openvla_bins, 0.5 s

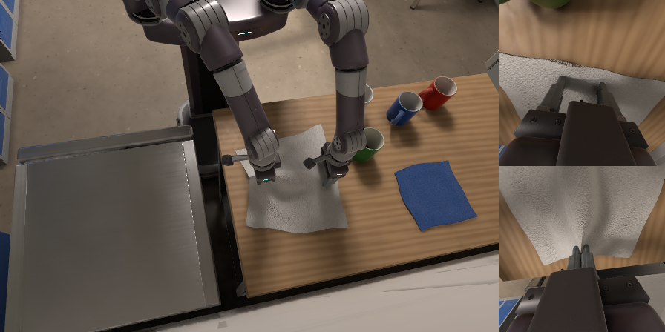R 38 29 953, 4 36 93, 22 91 -36, 6. L 234 20 1033, -7 39 92, 14 92 -37, 62. Camera 987, 7 -39 -92

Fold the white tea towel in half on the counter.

128 128 128 128 128 128 8 130 123 117 128 128 128 169
